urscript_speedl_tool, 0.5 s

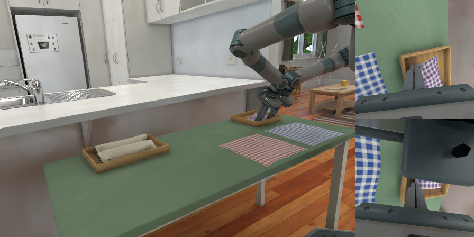R 538 382 1408, -26 88 39, -48 -47 75, 2. L 445 381 1346, -25 89 39, -48 -46 75, 2. Base. Camera 413, -1 25 97, 100 5 0

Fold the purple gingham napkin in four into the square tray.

speedl(in_tool([0.002, 0.053, -0.025, 0.04, -0.01, -0.01]), a=5) # right
rq_move(255) # right
speedl(in_tool([0.000, 0.053, -0.023, 0.03, 0.01, 0.00]), a=5) # left
rq_move(255) # left
set_base([0.000, 0.000, 0.000])
